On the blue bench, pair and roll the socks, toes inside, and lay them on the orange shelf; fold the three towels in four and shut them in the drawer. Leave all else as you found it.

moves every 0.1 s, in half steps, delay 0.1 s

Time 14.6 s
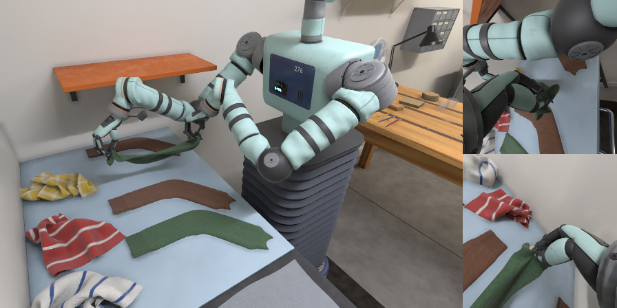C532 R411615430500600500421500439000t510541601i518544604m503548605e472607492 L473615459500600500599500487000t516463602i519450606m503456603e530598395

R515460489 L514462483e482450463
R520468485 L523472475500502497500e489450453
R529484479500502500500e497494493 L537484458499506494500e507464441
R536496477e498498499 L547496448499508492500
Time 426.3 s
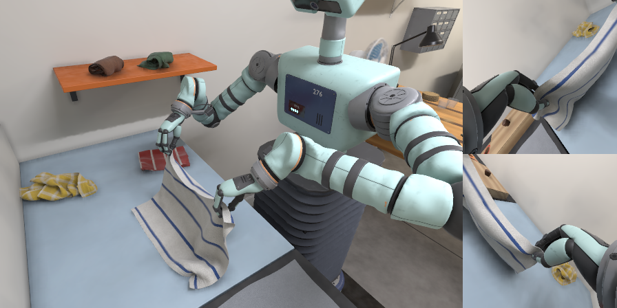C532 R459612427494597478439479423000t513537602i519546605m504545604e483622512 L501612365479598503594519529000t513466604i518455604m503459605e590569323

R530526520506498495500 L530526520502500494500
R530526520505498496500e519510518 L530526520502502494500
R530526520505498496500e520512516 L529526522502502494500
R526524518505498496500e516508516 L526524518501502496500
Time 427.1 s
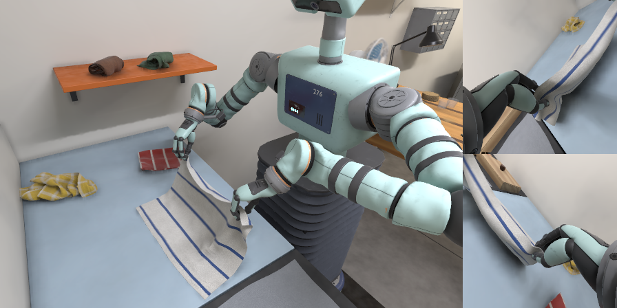C532 R467620433499599483440486421000t513537602i519546605m504545604e489625518 L510620371485599505595513528000t513466604i518455604m503459605e592573323

hold
hold
L500502500
hold
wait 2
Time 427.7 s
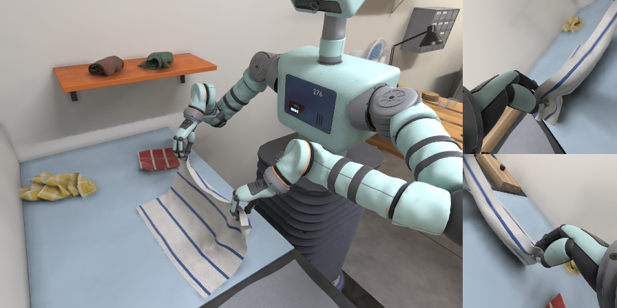C532 R467620433499599484440486421000t513537602i519546605m504545604e489625518 L510620370485599505595513528000t513466604i518455604m503459605e592573323

hold
E500511
E500534
E500557
E500565
E500551
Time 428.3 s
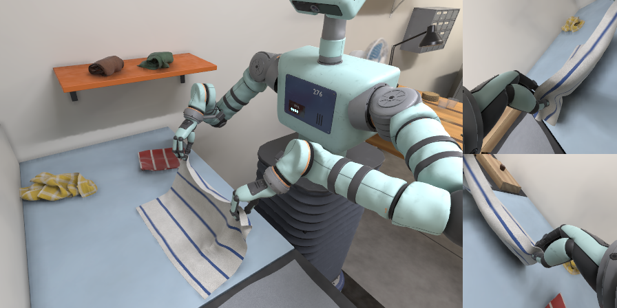C532 R467620433499599484440486421000t513537602i519546605m504545604e489625518 L510620370485599505595513528000t513466604i518455604m503459605e592573323

hold
hold
hold
hold
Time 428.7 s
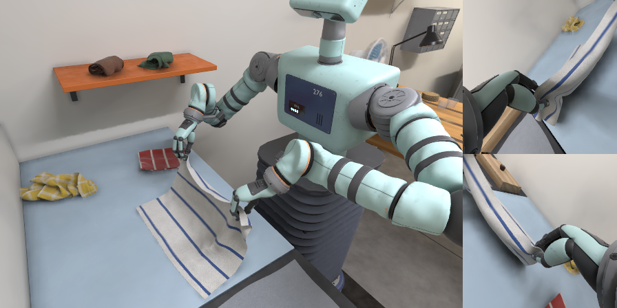C532 R467620433499599484440486421000t513537602i519546605m504545604e489625518 L510620370485599505595513528000t513466604i518455604m503459605e592573323

hold
hold
R491510489504500498500 L495514494499498497500e492498502
R477520477508500498500 L487528487500496493500
R473524472508500498500 L484534484500496490500
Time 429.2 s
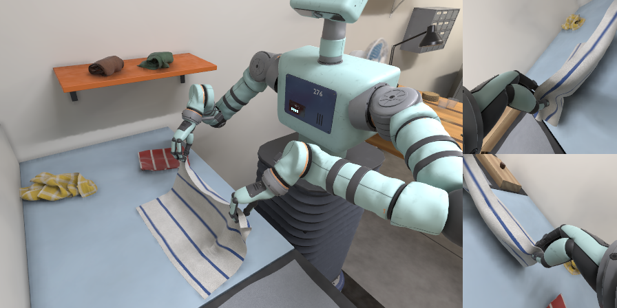C532 R465622431500599487440489421000t513537602i519546605m504545604e487624515 L508623369487599505595511530000t513466604i518455604m503459605e590573323

R475524473509502497500 L484534484500494490500
R474522475509500497500 L483532486498494492500
R474522475508500498500 L485532487498496492500
R475522476508500498500 L483528486500496490500
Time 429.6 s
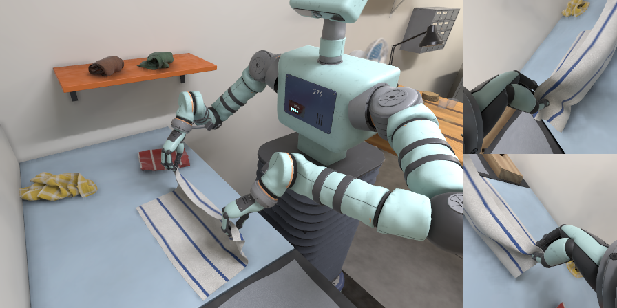C532 R458627425502600494439497421000t513537602i519546605m504545604e484623508 L504630365495600504594504533000t513466604i518455604m503459605e586576324

R476522479509500497500 L481522485502494489500
R476522479511500495500 L483520486502494489500
R476522479509500497500 L483518486501496488500
R476522479509500497500e491494464 L482518483501494488500
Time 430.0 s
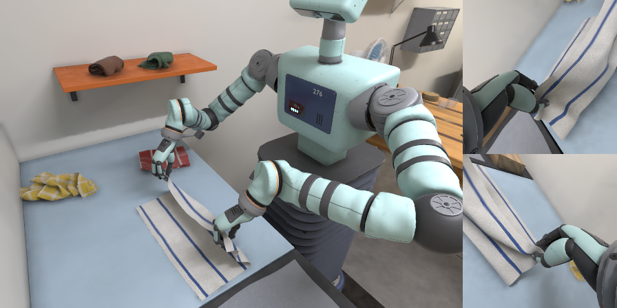C532 R453632420505600502439505421000t513537602i519547605m504545604e480620501 L500634362503600505593495537000t513466604i518455604m503459605e581577325

R477522477509500497500 L482520483501494488500
R477522477509500497500 L481520485500494490500
R476522479509500497500 L483518486500496490500
R479526481511500495500 L486522488502496489500
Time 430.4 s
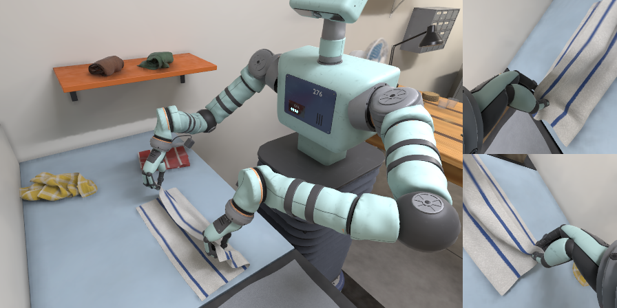C532 R447637415509599510440514421000t513537602i519547605m504545604e478619494 L496639358512599506590487541000t513466604i518455604m503459605e575578327

R483530486509500494500 L488524489504496491500
R485530487508500496500 L490524490504496491500
R486530485508500496500 L488524492504498491500
R485530487506500495500 L488524492503498492500
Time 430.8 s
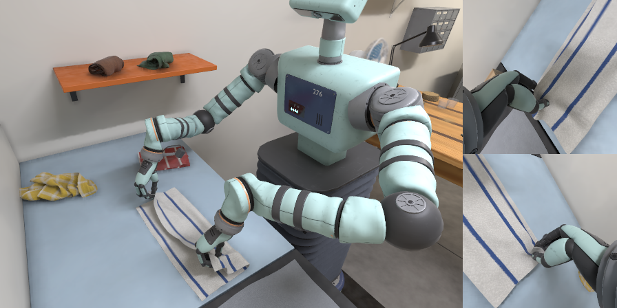C532 R443644411514598518441522423000t513537602i519547605m504545604e477617488 L494644356520598510588478542000t513466604i518455604m503459605e571580329

R486528488506500495500 L490524493503498492500
R493518493 L495514494
L498504499501498498500
hold
